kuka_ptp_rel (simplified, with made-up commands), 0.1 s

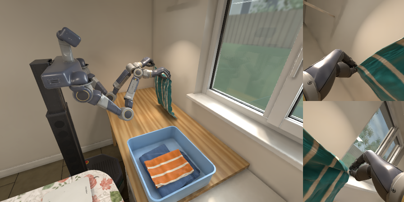R joints 4 53 -28 91 -30 -67 38, 687 -154 1203, 76 -21 -62, 59 -17 79, 0, tips 12 38 124, 20 50 126, 5 52 126, -13 47 121, -28 49 109. L joints -32 52 17 88 -55 -44 15, 690 127 1239, 81 33 -48, -50 -3 -87, 0, tips 15 -43 124, 22 -53 126, 5 -46 124, -12 -47 122, -27 -49 109. Torso joints 593. Base. Camera 133 -1053 1542, 37 81 -46, 91 -42 0

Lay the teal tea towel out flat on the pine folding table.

R: PTP_REL {A1 0.78, A2 -3.13, A3 -0.99, A4 3.82, A5 -0.05, A6 -2.00, A7 -0.57}
L: PTP_REL {A1 -1.66, A2 -3.37, A3 0.17, A4 3.78, A5 -0.15, A6 -2.07, A7 -0.04}
